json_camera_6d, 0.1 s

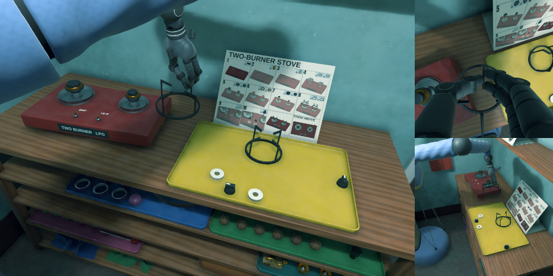R -73 -202 996, 12 65 75, 79 40 -47, 0, tips 0 -12 175, 15 8 178, -15 9 178. Base. Camera 677, 5 -79 -61
{"arm": {"position": [-0.073, -0.202, 0.996], "rotation": [0.604, -0.645, 0.468, 0.788, 0.395, -0.472], "gripper": 0.000, "thumb": [0.000, -0.012, 0.175], "index": [0.015, 0.008, 0.178], "middle": [-0.015, 0.009, 0.178]}, "base": [0.000, 0.000, 0.000]}

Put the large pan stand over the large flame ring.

{"arm": {"position": [-0.123, -0.227, 0.996], "rotation": [0.501, -0.686, 0.528, 0.861, 0.331, -0.387], "gripper": 0.000, "thumb": [0.000, 0.009, 0.165], "index": [0.015, -0.007, 0.170], "middle": [-0.015, -0.009, 0.169]}, "base": [0.000, 0.000, 0.000]}
